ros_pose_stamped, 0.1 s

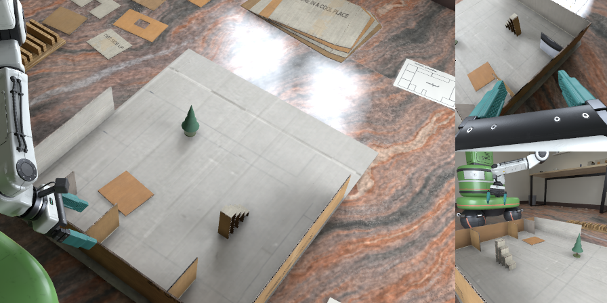R 352 -130 238, 52 -47 -71, -60 -79 8, 94. Camera -175 -766 1466, 55 32 -77, 58 -81 8
pose: {position: {x: 0.3524, y: -0.1300, z: 0.2383}, orientation: {x: 0.882, y: -0.281, z: 0.345, w: 0.154}}
gripper: {position: 0.0940}

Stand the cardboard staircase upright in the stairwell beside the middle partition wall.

pose: {position: {x: 0.3639, y: -0.1347, z: 0.2361}, orientation: {x: 0.875, y: -0.301, z: 0.344, w: 0.161}}
gripper: {position: 0.0540}
